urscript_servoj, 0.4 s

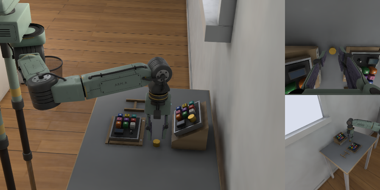R joints 76 96 -83 87 96 -97 -71, 705 -295 856, 1 0 -100, -99 11 -1, 36. Torso joints 591. Base. Camera 603 -1417 1694, 4 85 -52, 100 -3 2
servoj([1.3240, 1.6741, -1.4439, 1.5266, 1.6728, -1.6943, -1.2468])
rq_move(179)
set_torso([0.591])
set_base([0.000, 0.000, 0.0000])

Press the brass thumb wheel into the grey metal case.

servoj([1.3281, 1.6357, -1.4674, 1.5414, 1.6371, -1.6692, -1.2425])
